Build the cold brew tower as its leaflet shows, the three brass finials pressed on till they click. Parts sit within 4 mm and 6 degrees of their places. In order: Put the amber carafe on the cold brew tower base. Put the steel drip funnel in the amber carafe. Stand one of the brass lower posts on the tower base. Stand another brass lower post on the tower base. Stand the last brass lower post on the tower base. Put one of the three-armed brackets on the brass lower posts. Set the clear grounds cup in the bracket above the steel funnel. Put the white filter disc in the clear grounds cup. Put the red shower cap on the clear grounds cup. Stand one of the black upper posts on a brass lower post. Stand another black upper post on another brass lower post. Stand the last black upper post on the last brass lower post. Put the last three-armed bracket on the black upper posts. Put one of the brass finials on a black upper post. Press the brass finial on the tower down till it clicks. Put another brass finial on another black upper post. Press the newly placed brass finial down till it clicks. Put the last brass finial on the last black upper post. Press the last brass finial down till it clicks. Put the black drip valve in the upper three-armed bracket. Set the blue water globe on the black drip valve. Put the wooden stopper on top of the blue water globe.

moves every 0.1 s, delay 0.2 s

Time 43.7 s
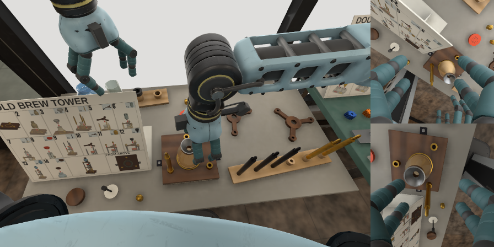C558 R512590292500600500524500403069t519457631i519543631m481542631r481458631e588533290 L460562319500600500572500570065t518541631i519460631m481460631r481540631e394522283

R574500504500500499500
R573500505e553510441
R573500505e546510438
R573501505
R573501505
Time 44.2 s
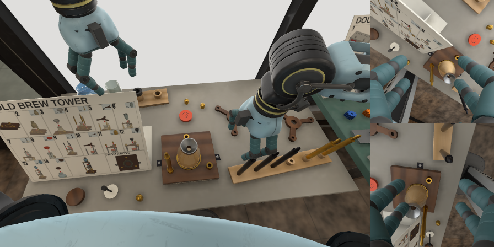C558 R541590294499600500524500403069t519457631i519543631m481542631r481458631e613537270 L460562319500600500572500570065t518541631i519460631m481460631r481540631e393522284

R573501504
R573500505
R574500505
R573501505
R573503504
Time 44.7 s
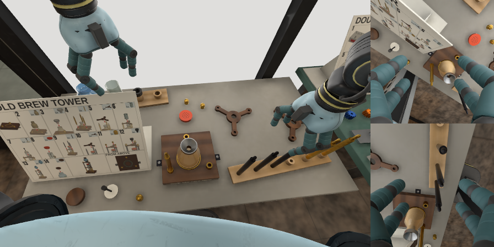C558 R569590297499600500524500403069t519457631i519543631m481542631r481458631e626542246 L460562319500600500572500570065t518541631i519460631m481460631r481540631e393522284

R572507504
R567512504
R558518503
R540523502501500499500
R524525500
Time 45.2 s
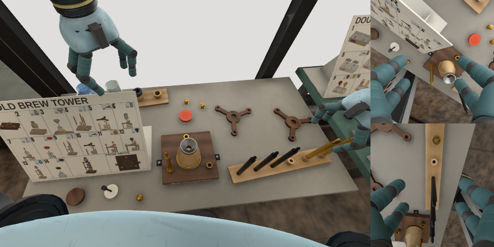C558 R598592300499600499524500403069t519457631i519543631m481542631r481458631e628546230 L460562319500600500572500570065t518541631i519460631m481460631r481540631e393522284

R511518499
R504510499
hold
hold
hold
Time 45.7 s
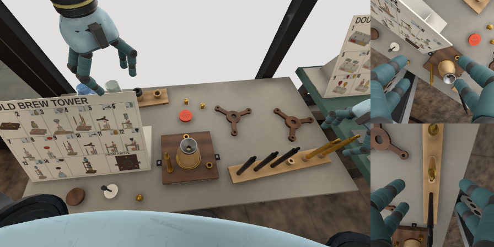C558 R608600300499600500524500403069t519457631i519543631m481542631r481458631e628547226 L460562319500600500572500570065t518541631i519460631m481460631r481540631e393522284

hold
hold
hold
R498499499
hold
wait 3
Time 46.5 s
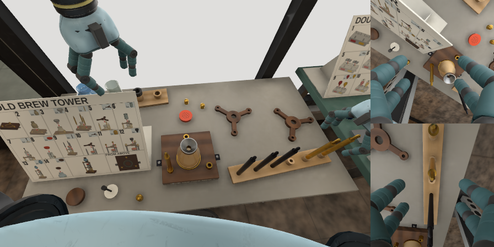C558 R608600300500600500524500403069t519457631i519543631m481542631r481458631e628547226 L460562319500600500572500570065t518541631i519460631m481460631r481540631e393522284

R499515499t500513500i500488500m500488500r500512500
R499529500500501499500
R500536500t500512500i500488500m500488500r500512500
R500535500t500512500i500488500m500488500r500512500
R500528499t500511500i500488500m500488500r500512500
R499521499t500511500i500488500m500488500r500512500 L499500499
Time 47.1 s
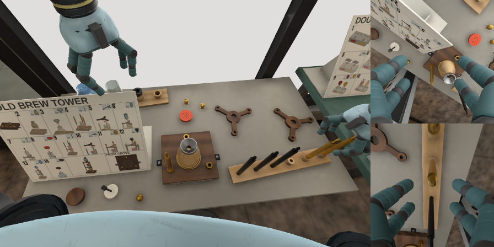C558 R608607300500600500523500403047t519469631i519532631m481532631r481468631e628547227 L460562319500600500572500570065t518541631i519460631m481460631r481540631e393522284

R499512498t500511500i500488500m500488500r500513500
Rt500503500i500496499m500496499r500504499
Rt500505498i500492497m500492497r500509497
Rt500504500i500495500m500495500r500505500
Rt500503501i500497501m500497501r500504501
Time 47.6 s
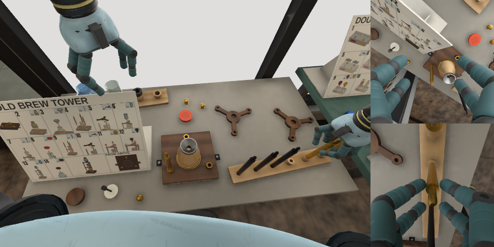C558 R608615300501600500523500403016t519485631i519517631m481517631r481484631e628548227 L460562319500600500572500570065t518541631i519460631m481460631r481540631e393522284

Rt500497501i500503501m500498501
R500496499m500496500r500504500
R500489499m500495500r500505500
R499477500r500505500
R496465501m500496500r500505500
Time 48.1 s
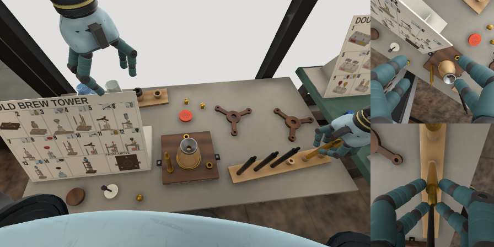C558 R608615300501600500523500403017t519484631i519517631m481512631r481489631e628548227 L460562319500600500572500570065t518541631i519460631m481460631r481540631e393522284

R484460504t500501500i500499500r500502500
R467462509t500507498i500489497m500491496r500509496
R450469515t500505500i500495500m500496500r500502500
R440478518t500504500i500496500m500497500r500502500e496492546 Le500500500
R433486519t500503501i500498501e492489553
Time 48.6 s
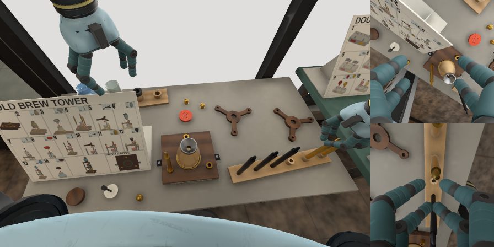C558 R604603302501600500523500403015t519485631i519516631m481507631r481494631e628547229 L460562319500600500572500570065t518541631i519460631m481460631r481540631e393522284

R431491517t500504500i500497500
R430493515t500505500i500496500
R429495513t500505500i500496500
R428497511t500504500i500496500
R428498510i500496500
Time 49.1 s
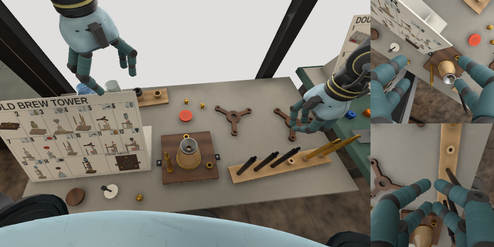C558 R579597309501600500523500403002t519492631i519509631m481507632r481493632e625543249 L460562319500600500572500570065t518541631i519460631m481460631r481540631e393522284

R428499509t500505498i500493497m500490496r500510495e466492554
R427499509t500506497i500491496m500489495r500512495e460491553
R427500508t500504498i500495498m500493497r500508497
R427500508i500496498m500493497r500507497
R427501508t500502499
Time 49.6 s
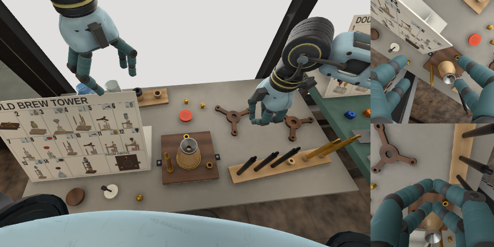C558 R550596314502600500523499403000t519495631i519507631m481506632r481494632e613540271 L460562319500600500572500570065t518541631i519460631m481460631r481540631e393522284

R427502508i500496498m500494497
R428504507501500502500r500506497
R428506507
R431510506m500494497
R437514506
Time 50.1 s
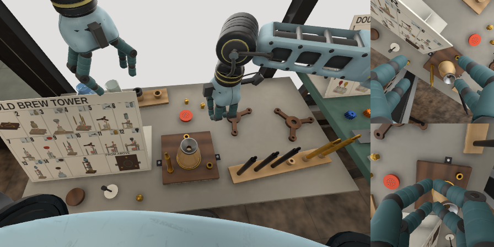C558 R522596318502600499523499403000t519494631i519507631m481506632r481494632e592538289 L460562319500600500572500570065t518541631i519460631m481460631r481540631e394522283

R451519505
R468523503i500497498m500495497r500505497
R484521501
hold
hold
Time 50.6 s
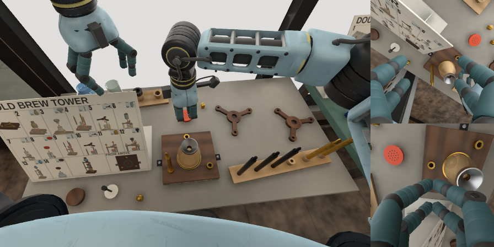C559 R499602320501600500523499403000t519494631i519507631m481506631r481494632e571541296 L460562319500600500572500570065t518541631i519460631m481460631r481540631e394522283

R500502499
hold
hold
Rm500496498
Rr500504498
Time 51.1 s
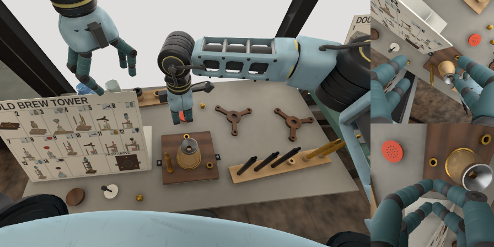C558 R497605320500600500523500403000t519495631i519508630m481506631r481494631e569543297 L460562319500600500572500570065t518541631i519460631m481460631r481540631e394522283

R502500499
R503500499
hold
hold
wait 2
R508498497t500498500i500500499m500500499r500500499
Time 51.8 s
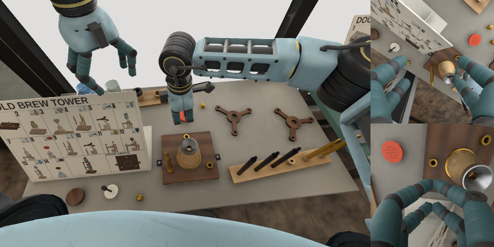C558 R497606320500600500523500403000t519495631i519508630m481506631r481494631e570543297 L460562319500600500572500570065t518541631i519460631m481460631r481540631e394522283

R517497496t500483502i500515502m500516502r500484502
R530495494t500467501i500530501m500534501r500467501
R542494491t500466500i500534501m500537500r500463500
R554492489m500526498r500474498e549492484
R563491487i500513499m500513499
R568490487i500505499m500504499r500496499
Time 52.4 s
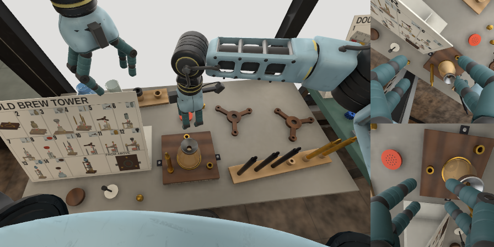C559 R505605319500600501523501403048t519466633i519531632m481532633r481468633e578542295 L460562319500600500572500570065t518541631i519460631m481460631r481540631e394522283

R570490486m500501500
R571490486
R571489485
R571489485m500499500
R571490485i500499500r500501500
